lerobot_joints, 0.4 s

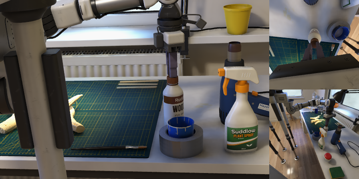R joints -9 99 80 97 79 98 161, 629 -337 170, 0 0 -100, -94 -33 0, 15. Torso joints 538. Camera -544 -430 558, 92 16 -35, 15 -99 -6
{"j1.pos": -8.6, "j2.pos": 99.5, "j3.pos": 80.1, "j4.pos": 97.2, "j5.pos": 79.1, "j6.pos": 98.4, "j7.pos": 160.6, "grip.pos": 13, "t1.pos": 538.0}

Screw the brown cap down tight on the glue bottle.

{"j1.pos": -8.6, "j2.pos": 99.9, "j3.pos": 79.6, "j4.pos": 96.9, "j5.pos": 78.7, "j6.pos": 98.8, "j7.pos": 160.8, "grip.pos": 13, "t1.pos": 538.8}
